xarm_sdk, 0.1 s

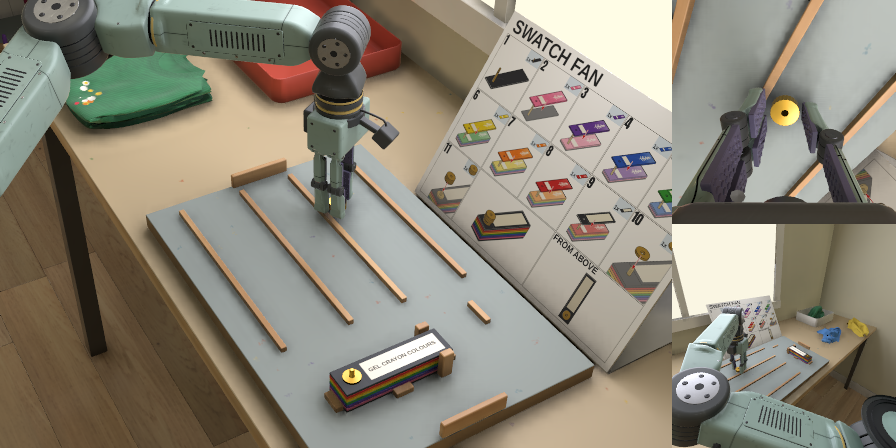R 755 -142 49, 0 0 -100, 97 26 0, 32. Base. Camera -49 -916 903, 56 54 -63, 70 -71 1
arm.set_servo_cartesian([754.6, -141.8, 49.1, -180.0, 0.0, 105.1])
arm.set_gripper_position(230)
base.move(0.0, 0.0, 0.0)

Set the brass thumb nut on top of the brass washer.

arm.set_servo_cartesian([754.7, -141.6, 49.4, -180.0, 0.0, 105.1])
arm.set_gripper_position(117)
base.move(0.0, 0.1, 0.0)
